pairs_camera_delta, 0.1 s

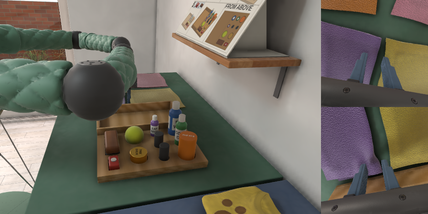R -162 -25 990, -5 90 43, 98 -4 20, 28. L -196 -102 1147, -4 90 44, 98 -5 19, 28. Base. Camera 460, 4 -90 -44

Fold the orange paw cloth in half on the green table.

R: position x=-6 y=-11 z=+3 rotation rx=+0.0 ry=+0.0 rz=-0.1 | L: position x=-7 y=-12 z=+3 | base forward=+0 left=+0 turn_left=+0.0
